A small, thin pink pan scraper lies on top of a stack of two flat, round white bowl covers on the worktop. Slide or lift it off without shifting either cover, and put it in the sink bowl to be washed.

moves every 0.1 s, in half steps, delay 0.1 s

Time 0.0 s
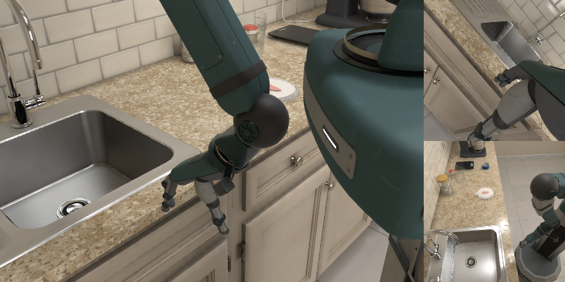C531 R489623392500600500416500555096t515488623i521606624m504606625e480493403

hold
Rm500498500
Ri498500500m500481499
Ri496500500m500456485
Ri495500500m501445462
Rm502460457
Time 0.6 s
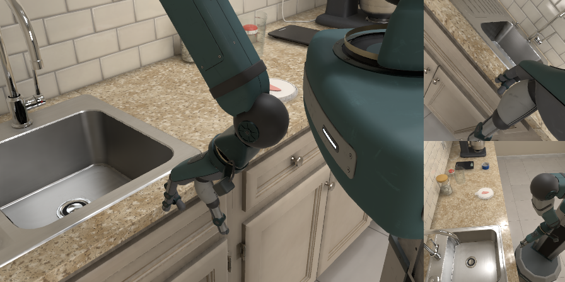C531 R489623392500600500416500555086t515488623i518605624m504572617e480493403

Ri498500500m502483469
Rm501496487
Rm500499493
hold
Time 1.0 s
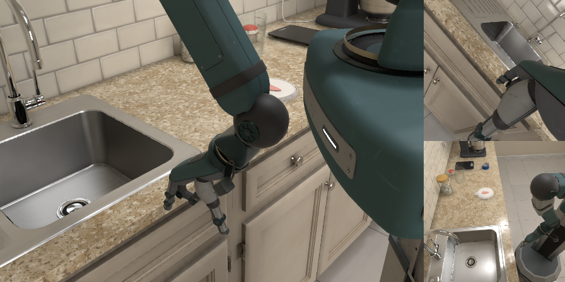C531 R489623392500600500416500555072t515488623i516605624m506544578e480493403

R500498500m500500497
Re503496497
R500500500e505498497
R500502500e504498498
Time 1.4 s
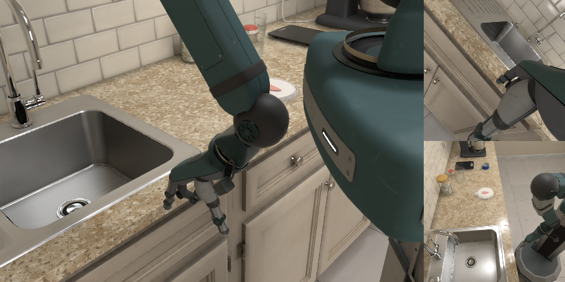C531 R489623392500600500416500555072t515488623i516605624m506544574e480492403

hold
R500500500
hold
hold
R499498507500504500500t500510501i500490501
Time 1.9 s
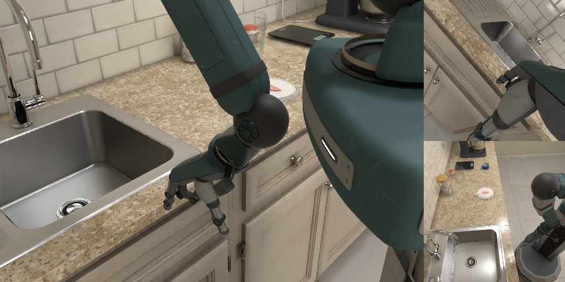C531 R489623392500600500416500555072t515488623i516605624m506544574e481492403

R498496517499508502500t500512501i500489501
R497492534497516503500t500513501i500487500
R496488550498524506500t500510497i499487490
R497486564496530507500t500511490i500486484
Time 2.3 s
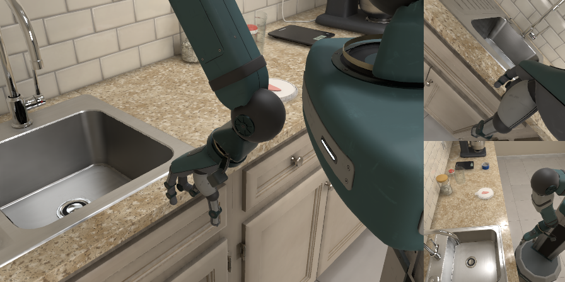C531 R489621398498600498422499562051t515501624i516591625m506544574e483490405

R498484575495534509500t501513483i501491485
R499482584495534509500t501513494i500496503m500500499
R503480588496534510500t499500497i500499497m500500499
R508480592496536510500t499501499i500497498
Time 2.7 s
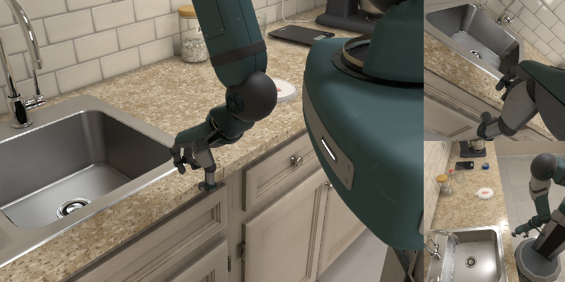C531 R488617417489599496443497582029t516517613i515578614m506544574e496481415

R511482594496534510500t500510495i502488492m500500498
R513482598496534510500t500500496i500502497m500500501
R516482601498534511500t501504496i501498497m500499500
R521482601498534511500t500495498i499507500m500500501
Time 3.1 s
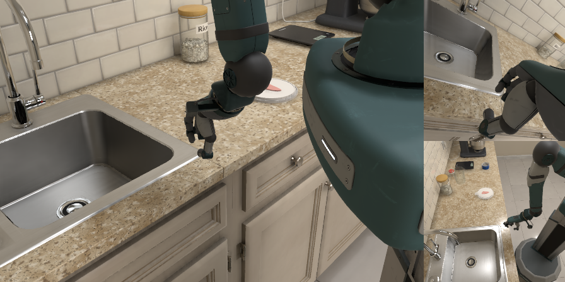C531 R489614435481598497464496593024t516520609i516574607m506544573e505477420

R526482605498534511500
R531482604499534513500
R536484605501532511500
R540484604501532511500
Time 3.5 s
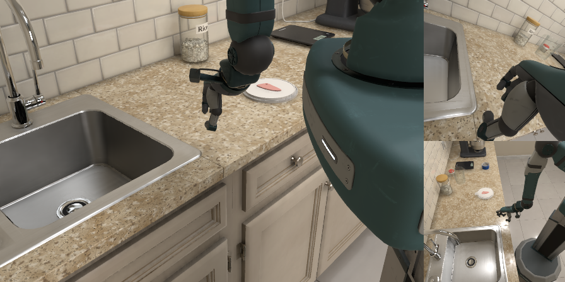C531 R494610458472596502489495599030t516516607i516578607m506544574e516474424

R544484599501530511500
R548484597501530511500
R551486597501530511500
R552488596501528511500
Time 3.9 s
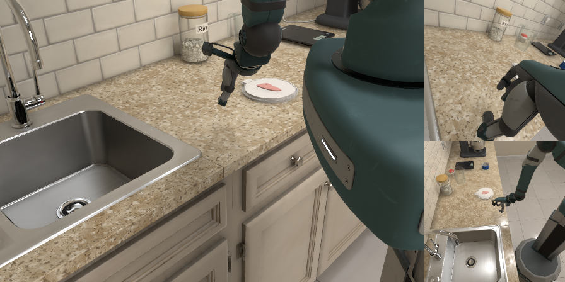C531 R503606480464593509513496599030t516516607i516578607m506544574e526474428

R556490594502528513500
R559494594502528513500
R562498591504526511500
R566506589504526511500
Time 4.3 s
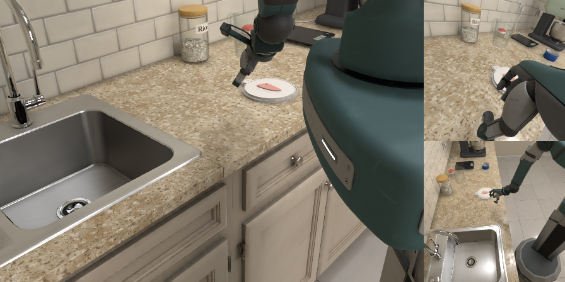C531 R515604501458589518534497594030t516516607i516578607m506544574e535477432

R567516585504524511500
R568526583504524511500
R569534579504524511500
R567540569504522511500
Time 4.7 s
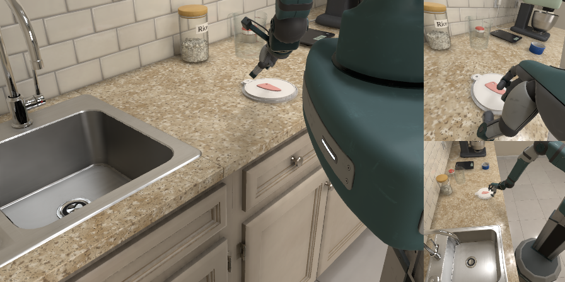C531 R529608520455585528551499586030t516516607i516578607m506544574e542486438

R561544561503518508500
R552540547503514505500
R542536534503512505500
R528526522502508504500
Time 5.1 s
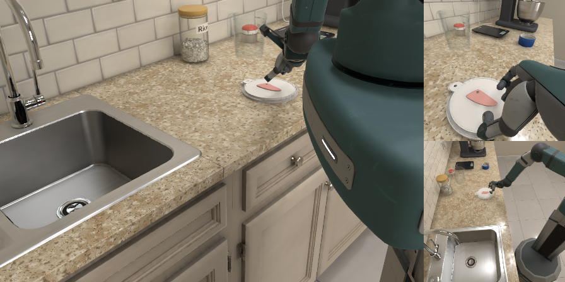C531 R540617533454581535562501579030t516516607i516578607m506544574e549500442

R518516513502504501500
R510506506502502501500
hold
hold
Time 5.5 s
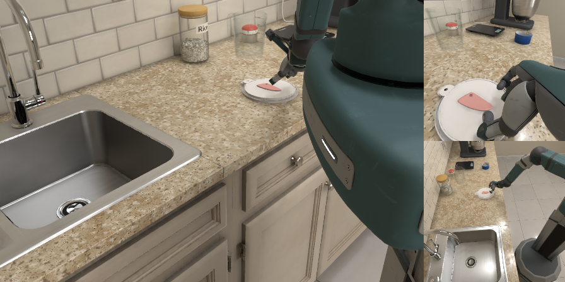C531 R544620536453580537564502577030t516516607i516578607m506544574e551506443

hold
R496502505
R491504511
R484510518502498501500
R478514526
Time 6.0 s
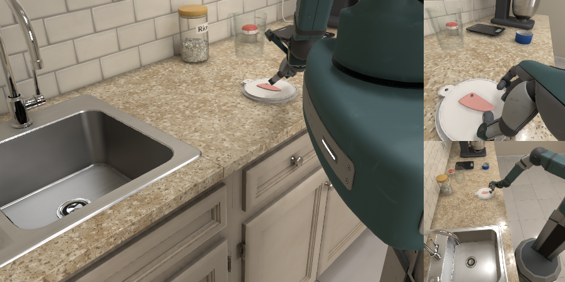C531 R543621537453580537564502577030t516516607i516578607m506544574e550508443

R476518527502496501500
R476522527
R482524521
R488524514
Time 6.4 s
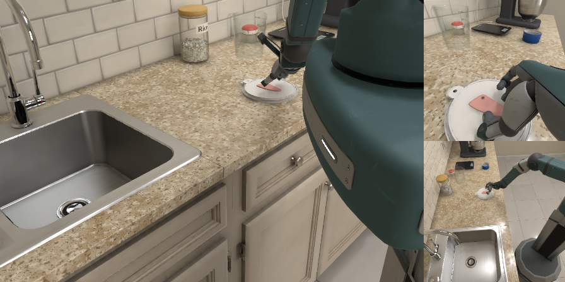C531 R538625543452580537562502578030t516516607i516578607m506544574e548516444

R493522508
R497520503
R502512501
R501508498500500500500
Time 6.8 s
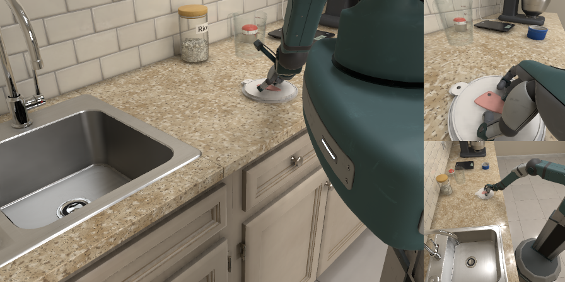C531 R536630545451579537562502579030t516516607i516578607m506544574e547523443

hold
hold
R500500500t500502499i500495500
Rt501503499
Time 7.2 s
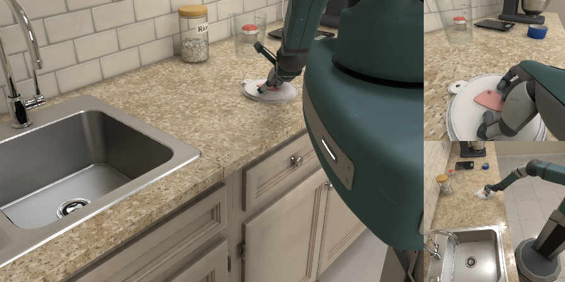C531 R536630545451579537562502579030t516516607i516578607m506544574e547524443

Rt501506499i501495500
R500498500i501495501
Ri500495500
Ri500495500
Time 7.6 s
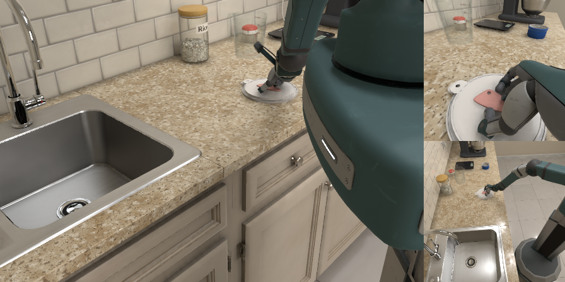C531 R536630545451579536562502579021t517522606i517571608m506544574e547524443

Rt500501500i500495500
Rt500503500i500495500
Rt501504500i501495500
Rt500501500i500498499
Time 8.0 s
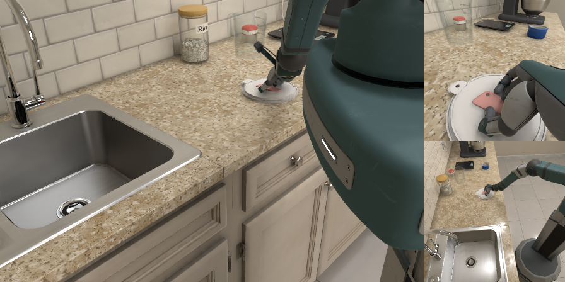C531 R536630545451579537562502579017t517523607i517567608m506544574e547524443

Rt500503499i501496498m500500498
Rt500505498i501494497m500500497
Rm500500497
Rt500506498i501493497m500500497
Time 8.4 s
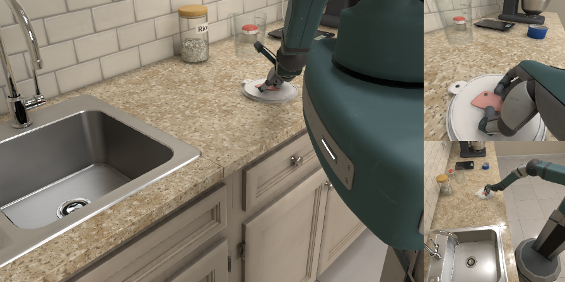C531 R536630545451579537562502579016t517524607i517566608m506544572e547524443

Rm500500497
R500494497m500500497
R499486492m500500497
R496476483
R491468471500498500500m500500497
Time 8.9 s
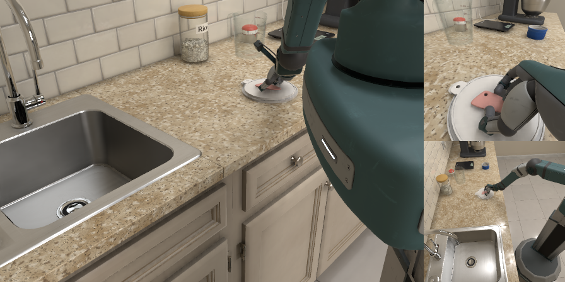C531 R536629544451579537562502579016t517524607i517567608m506544567e547521444

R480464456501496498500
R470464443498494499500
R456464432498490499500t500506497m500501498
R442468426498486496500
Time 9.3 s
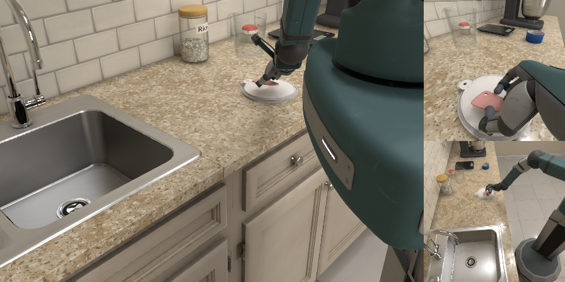C531 R532621535451579535560501580016t517524607i517567608m506544565e545508443

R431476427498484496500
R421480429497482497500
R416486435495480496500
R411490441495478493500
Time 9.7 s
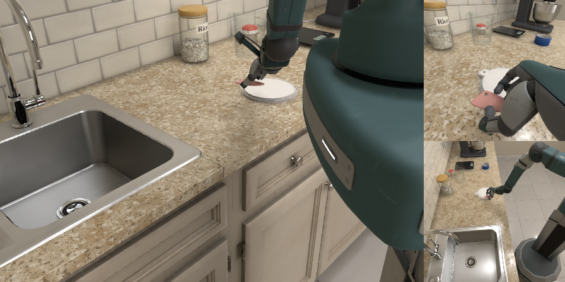C531 R519615519449581529550501586016t517525607i517567608m506545563e538495440

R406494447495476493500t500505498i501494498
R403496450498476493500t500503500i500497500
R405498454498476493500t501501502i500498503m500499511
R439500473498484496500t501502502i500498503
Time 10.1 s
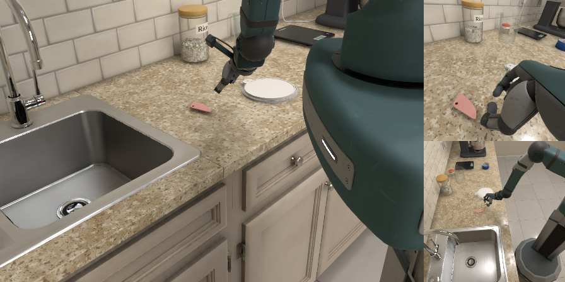C531 R499614507449584518535500594006t517531605i519559605m506545563e528490437

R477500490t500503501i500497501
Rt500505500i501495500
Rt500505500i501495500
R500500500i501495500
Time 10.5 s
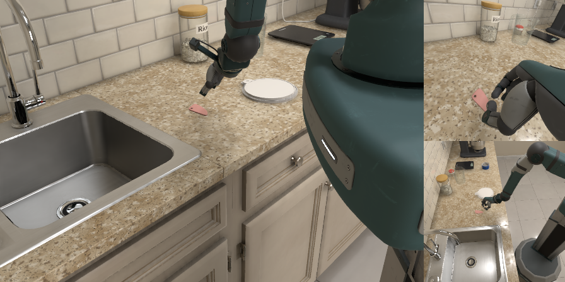C531 R492614503450585514528501596000t518534607i519555608m506544574e524489435

Rt500497500i499504500
R503502500502502501500t499485500i498520500
R503504500502502504500t497481500i497522499
R504508501503506508500t498484500i497519499
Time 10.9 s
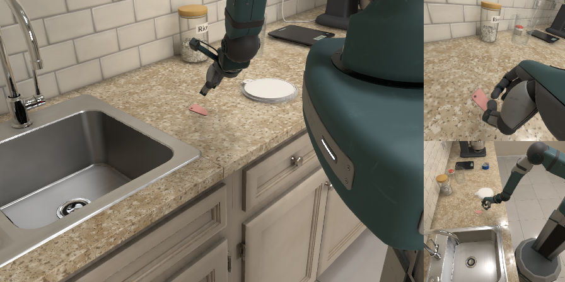C531 R492614503449585515528500596005t518532607i519559608m506544574e524490435

R506512502505510512500
R509518502507512514500t500496500
R510522504510512516500
R509526502508512515500
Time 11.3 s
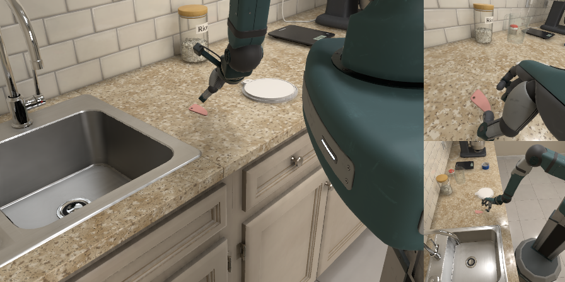C531 R493617504444580521535499594030t516516607i516578607m506544574e524494437

R507526501507510514500
R506522500505506510500
R504518501
R503510500
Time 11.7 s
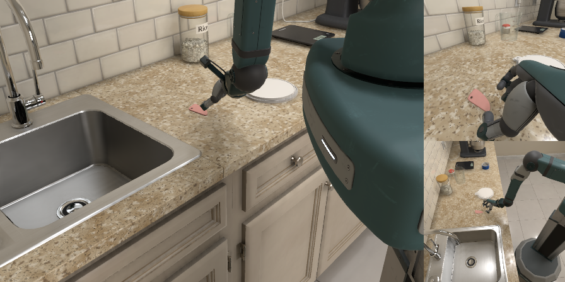C531 R494622504438573529541498591030t516516607i516578607m506544574e524501438

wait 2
R500500500
hold
R499504504
R496506510
